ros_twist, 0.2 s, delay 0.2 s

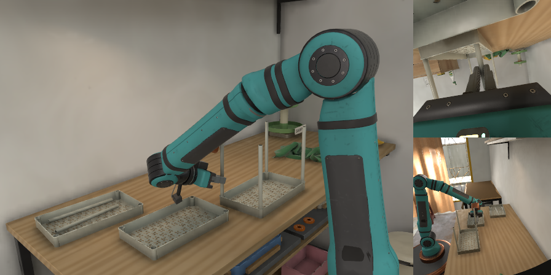R 537 -228 89, -30 -87 -39, 95 -32 0, 11. Base. Camera -16 685 518, 53 -81 -26, -84 -54 -4

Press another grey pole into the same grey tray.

twist: {linear: {x: -0.002, y: 0.000, z: -0.006}, angular: {x: 0.00, y: 0.00, z: 0.00}}
gripper: {position: 0.000}
cmd_vel: {linear: {x: 0.000, y: 0.000}, angular: {z: 0.00}}
